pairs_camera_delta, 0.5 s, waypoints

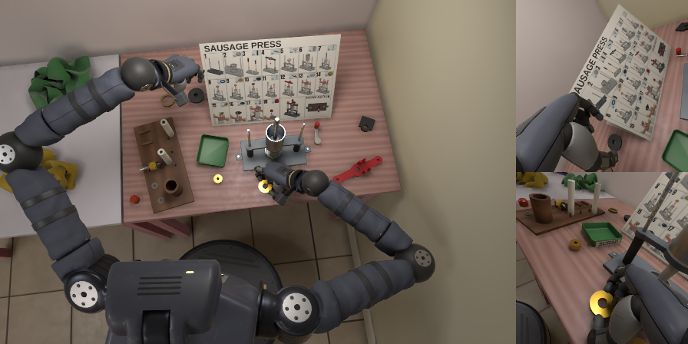R 21 49 1141, -30 47 83, -60 -77 22, 23, tips 17 20 106, 17 73 107, 6 44 67, -10 40 59, -21 40 53. L -181 -229 985, 1 27 96, -61 76 -21, 35, tips 15 -12 124, 15 -81 125, 6 -43 74, -10 -40 66, -22 -39 60. Base. Camera 1869, 0 -27 -96

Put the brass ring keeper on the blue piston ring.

R: position x=+10 y=-21 z=-67 rotation rx=+0.0 ry=-0.5 rz=-1.7 grip=-15 thumb thumb_x=+0 thumb_y=+3 thumb_z=-1 index index_x=+1 index_y=-4 index_z=-1 middle middle_x=+0 middle_y=+1 middle_z=-2 ring ring_x=-1 ring_y=+1 ring_z=-1 little little_x=+0 little_y=+1 little_z=-1 | L: position x=+0 y=+0 z=+0 grip=-1 thumb thumb_x=+0 thumb_y=-1 thumb_z=-1 index index_x=+0 index_y=+0 index_z=+0 middle middle_x=+0 middle_y=+0 middle_z=+0 ring ring_x=+0 ring_y=+0 ring_z=+0 little little_x=+0 little_y=+0 little_z=+0 | base forward=+0 left=+0 turn_left=+0.0
